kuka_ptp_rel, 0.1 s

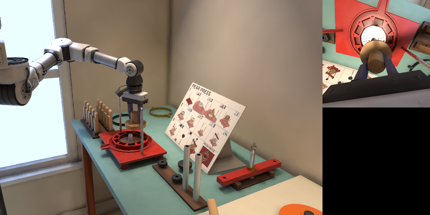R joints -53 107 96 111 77 79 98, 710 -12 909, 2 1 -100, -46 89 0, 41. Torso joints 609. Base. Camera 228 -1065 1349, 48 82 -32, 87 -50 2

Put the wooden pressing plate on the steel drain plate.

PTP_REL {A1 0.21, A2 -0.22, A3 0.45, A4 1.78, A5 0.72, A6 -0.79, A7 -2.25}
GRIP(31.1)
